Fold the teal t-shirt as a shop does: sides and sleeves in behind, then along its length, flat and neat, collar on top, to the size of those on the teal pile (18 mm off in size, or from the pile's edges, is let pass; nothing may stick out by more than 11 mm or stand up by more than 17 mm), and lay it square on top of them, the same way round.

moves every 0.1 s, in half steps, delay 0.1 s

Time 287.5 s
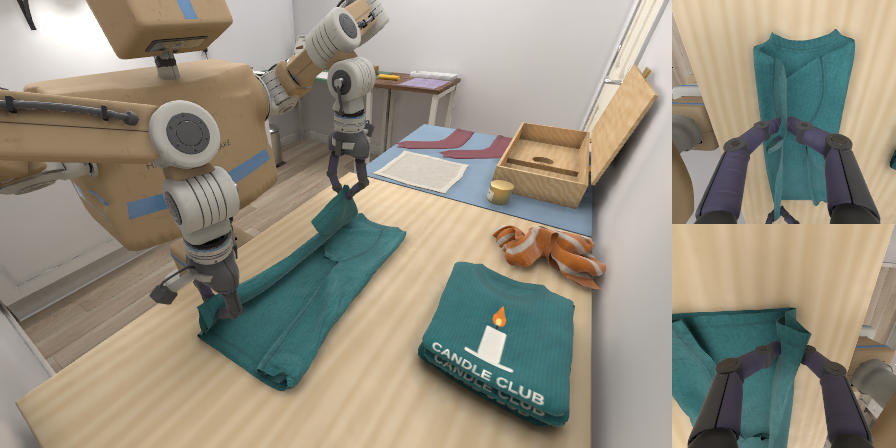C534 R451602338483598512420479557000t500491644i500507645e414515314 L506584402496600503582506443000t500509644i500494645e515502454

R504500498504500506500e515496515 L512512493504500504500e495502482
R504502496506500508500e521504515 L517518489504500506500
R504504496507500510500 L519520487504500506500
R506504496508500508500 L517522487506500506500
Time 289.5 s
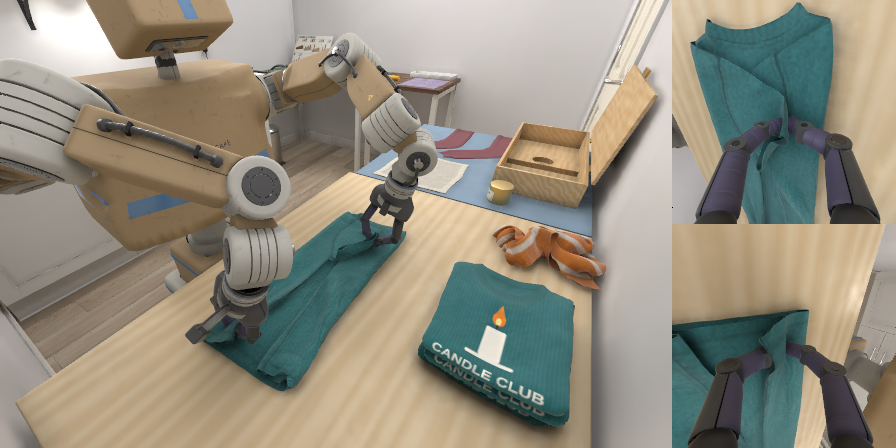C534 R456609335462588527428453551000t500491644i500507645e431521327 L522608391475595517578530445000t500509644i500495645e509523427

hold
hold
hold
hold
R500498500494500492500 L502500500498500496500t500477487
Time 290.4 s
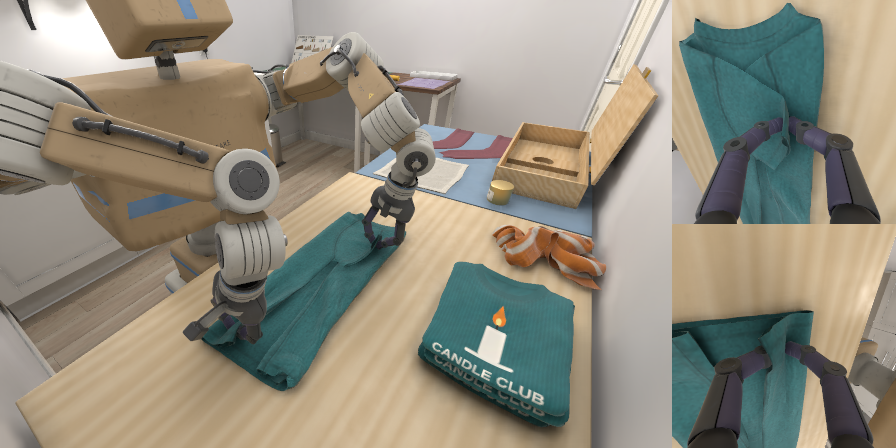C534 R457609334471593520424464554002t500488643i500507643e424519321 L523608390481597514579524444002t500512644i500494644e511522430

R504496498487500481500i500522503 L502496498492500492500t500517502i500476503
R504496498489500483500t500494500i500510501 L504498498492500492500t500506500i500489501
R502496498489500483500 L504498500493500490500i500497500
R504498498489500483500 L502498500493500490500
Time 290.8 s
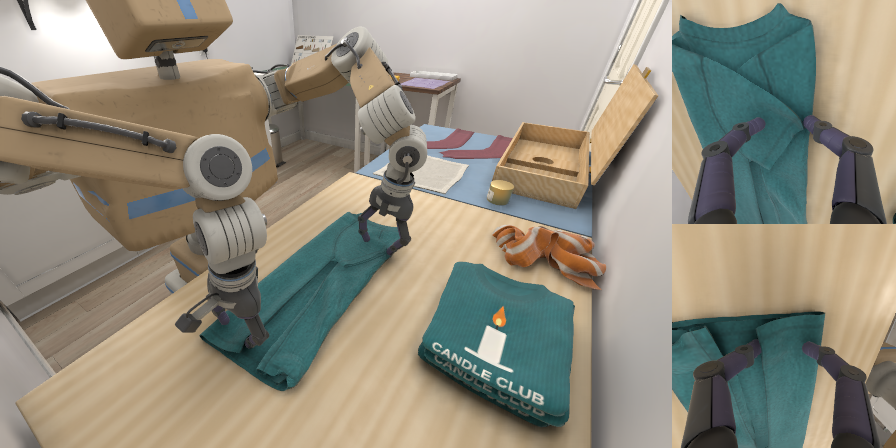C534 R458609333483598512420479557046t500468646i500531647e419517317 L525608389487599509581516443047t500532646i500469647e514520434

R504496498489500483500 L502496500495500490500
R504496496489500485500 L504496498494500492500
R504496496489500485500 L504496498492500492500
R506496496489500485500 L502496498492500492500
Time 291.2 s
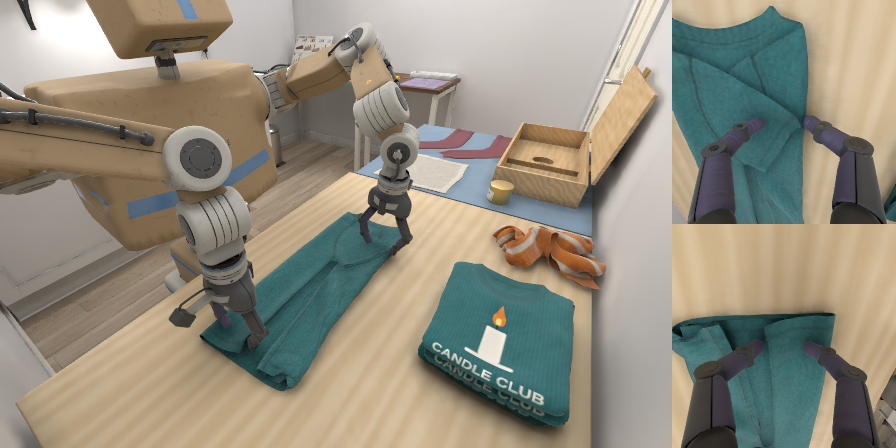C534 R460609332494600504419493558046t500468646i500531647e415515314 L526608388494600505581508442046t500531646i500469646e516519437

R506494498491500485500 L502496498493500490500
R504494496491500487500 L504496498493500490500
R504494496491500487500 L504494498494500492500
R504494496489500485500e492492500 L506494496494500492500
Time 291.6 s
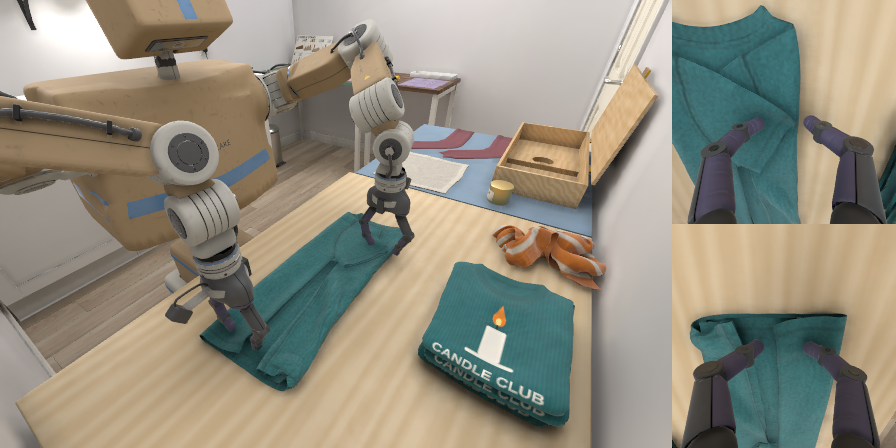C534 R461608331504600497419505558046t500468646i500531647e413514313 L527608387501600499582499442046t500531646i500469646e517517439

R504494496489500485500 L508496496492500492500
R506496496491500485500 L510496495493500490500
R508494494491500485500 L512494493494500492500
R508494494491500487500 L513494491494500492500
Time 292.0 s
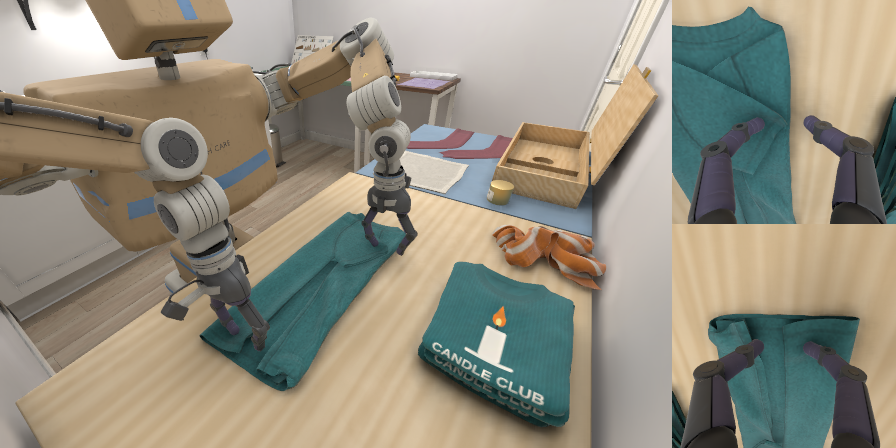C534 R463608329515598490420518557046t500468646i500531647e411513313 L530607386507600495581491442046t500531646i500469646e517517440

R506494494491500487500 L510496493494500492500
R506496496493500490500 L510496495494500492500
R506496494494500492500 L508496494494500492500
R506498496496500494500 L506496496494500492500
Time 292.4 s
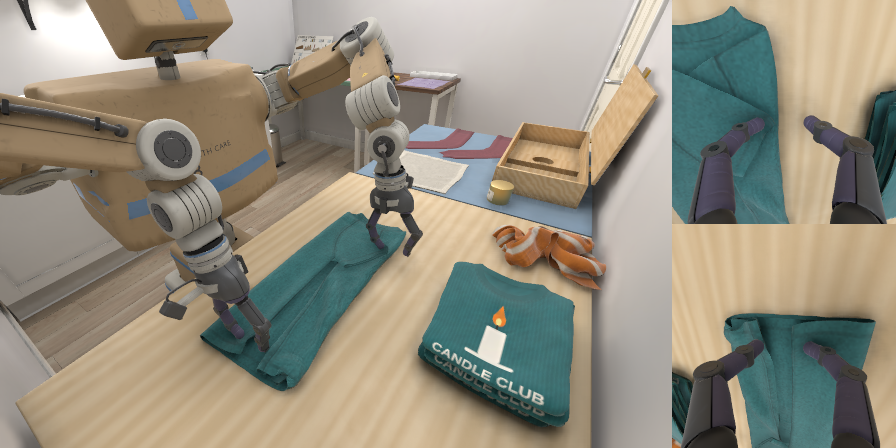C534 R465607328523596484422528556046t500468646i500531647e411513313 L532607384513599491581485443046t500531646i500469646e518517441

R504498498496500496500 L502494498494500494500
R504496502 L500492500494500494500
R504494502 L498490502494500494500
R504490502 L496488504496500494500
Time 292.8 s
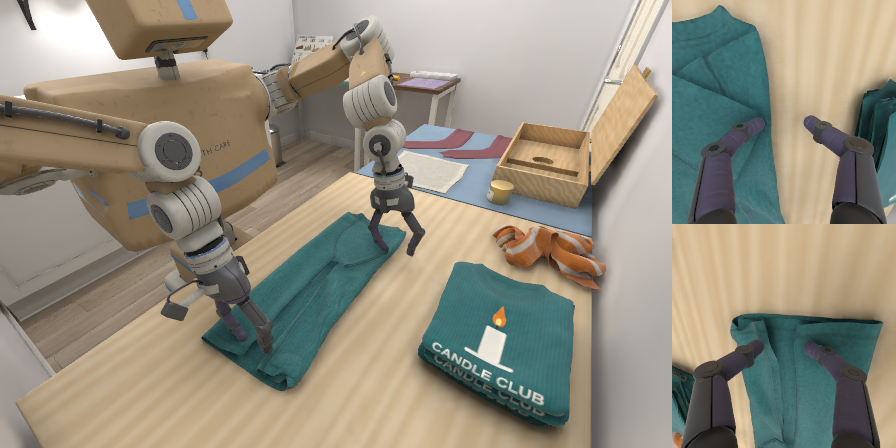C534 R467607327525595482422531555046t500468646i500531647e411513313 L533606383518598488580478444046t500531646i500469646e518516442

R502488502 L496484502496500494500
R502484502 L496480502496500496500
R502482502 L496476502496500496500
R502480502 L494474502496500496500
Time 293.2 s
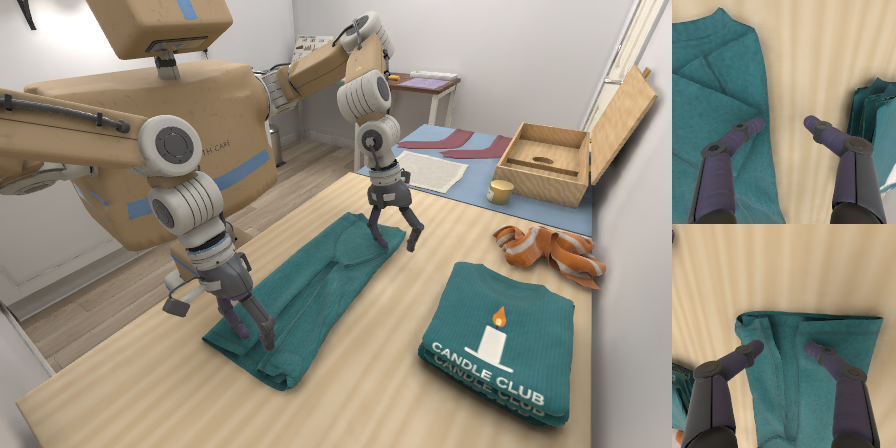C534 R468605327525595482422531555046t500468646i500531647e411511314 L533603383521597485579474444046t500531646i500469646e518513444

R502480502 L494472500498500496500
R500478502 L494470500498500496500
R500478502 L492472500498500496500
L494482502
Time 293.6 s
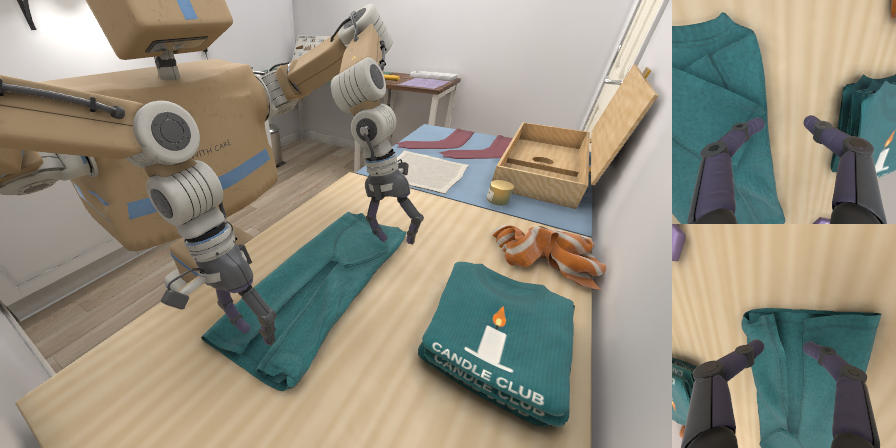C534 R468601327525595482422531555046t500468646i500531647e410509314 L532598383524596483578470445046t500531646i500469646e516510445

R500494502
hold
hold
hold
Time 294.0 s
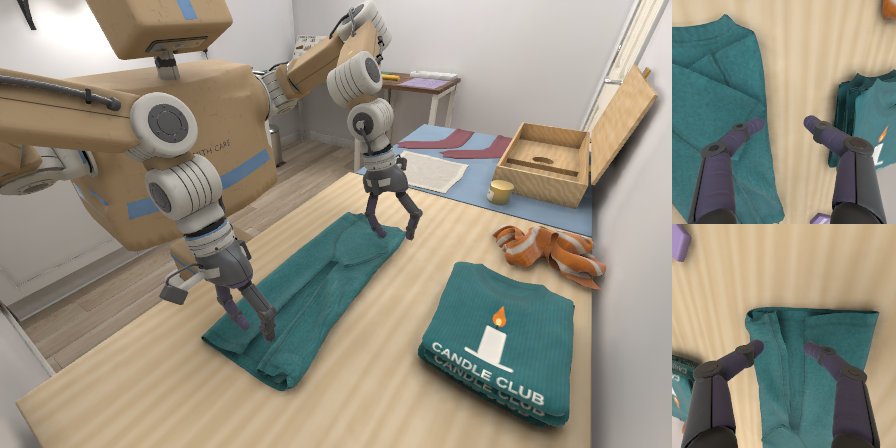C534 R468600327525595482422531555046t500468646i500531647e410509315 L532596382525595483578470445046t500531646i500469646e516509445

hold
L500496500
R500496502
hold
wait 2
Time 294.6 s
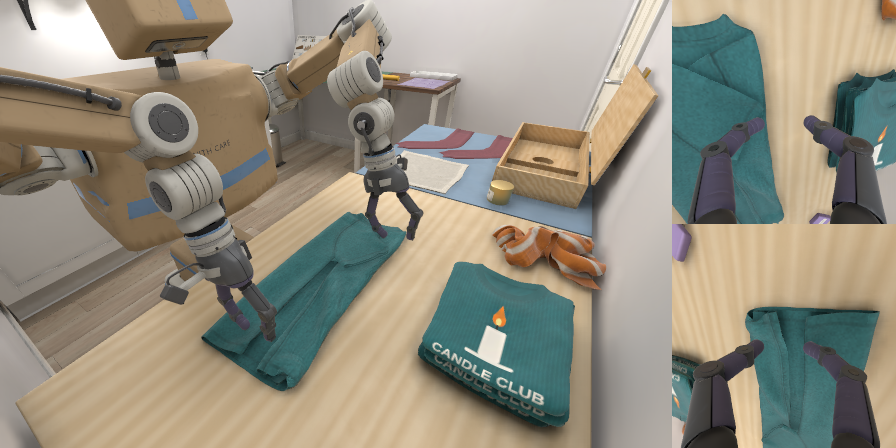C534 R468600328525595482422531555046t500468646i500531647e410509315 L532596382525595483578470445046t500531646i500469646e516509445

R500496504500502498500t500504500i500495500 L498496500500502500500t500495500i500505500
R504496508502504496500 L500496498500504498500
R507494514504508494500t500504500i500495500 L502494496504508496500t500495500i500505500
R513492521506510494500t500504500i500496500 L504492494506512494500t500497499i500505499
R516490527509514490500t500502500i500496499e510498507 L504492492508514492500t500490497i500515496
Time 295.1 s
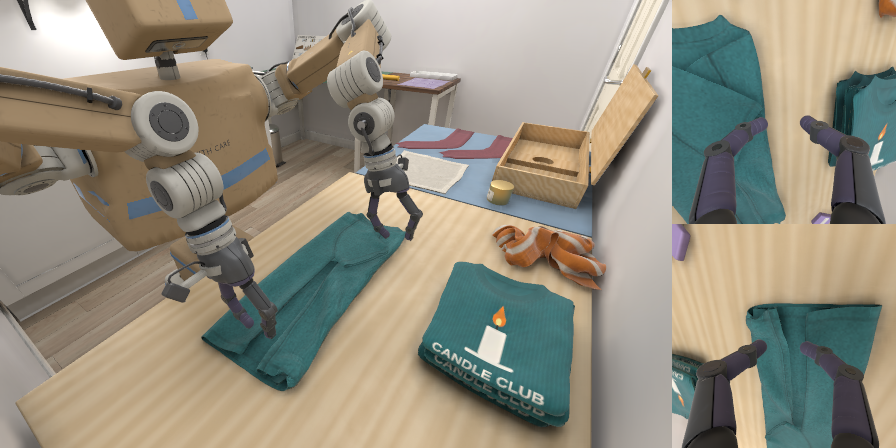C534 R470599329527595483426532559037t500473646i500526647e411509315 L532596381526595484575470441036t500526646i500474646e515509443

R520490531511518489500t500510497i500484495e510498507 L507492490508518492500t500496499i500505499
R522488533513520487500t500503500i500494499 L507492486509520490500t500492498i500511497
R524490534513520487500t500509498i500487496 L509494487511520491500t500505502i500493502
R526490534511518487500t500496502i500508503 L509494489511520491500
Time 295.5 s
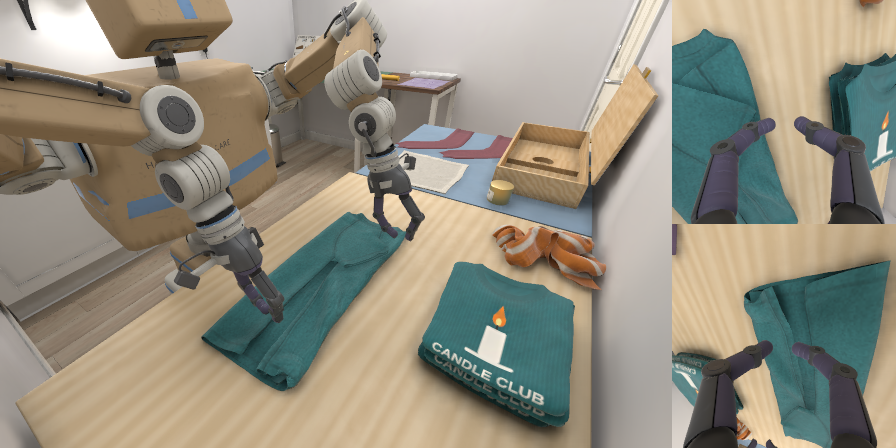C534 R475597336533594487437532570020t500479645i500516644e413509317 L534595379529595486564470430017t500518644i500485644e511508439

R526492534511518487500 L507494488509520490500
R526492534513520487500 L507494488509520490500i500496501
R526494532513520487500 L507496488511520491500
R528494530511518487500 L507496486511522491500
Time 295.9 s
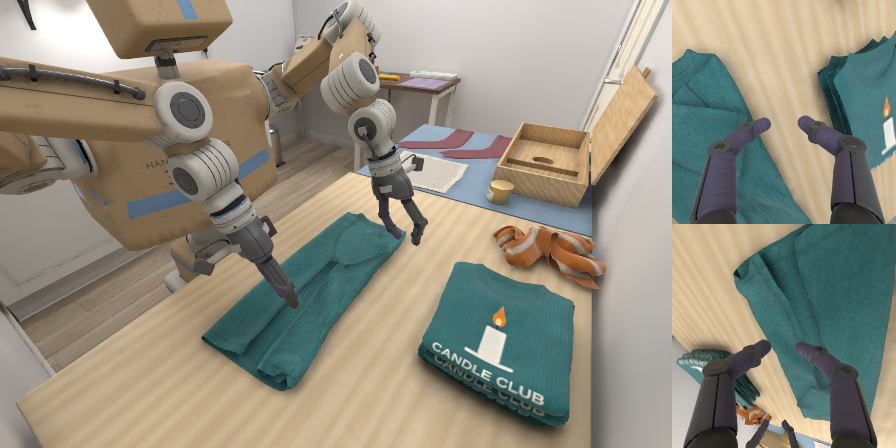C534 R481596342540591489450531581030t500476646i500522647e416510318 L536594376533594489552472419032t500525646i500476646e508508434

R526496528511518489500 L509496489509520490500
R528496528513520487500 L509496489509520490500e491514479
R530496528513520487500 L509498489511520491500e493520480
R530498526511518487500 L507500488511520491500
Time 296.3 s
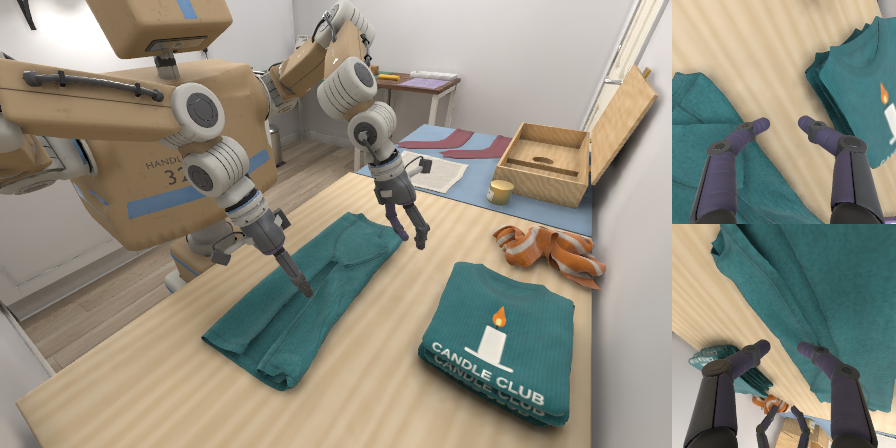C534 R487596348546588491465527590031t500476646i500523647e420512320 L538594373538592490537475410033t500525646i500476646e505510430

R532498526511518487500 L507500488511520491500
R532498526511518487500 L507498488509520490500e491516481
R532500528513520487500 L507500488509522490500e495518484
R534500528513520487500 L509504489511522491500e493520482
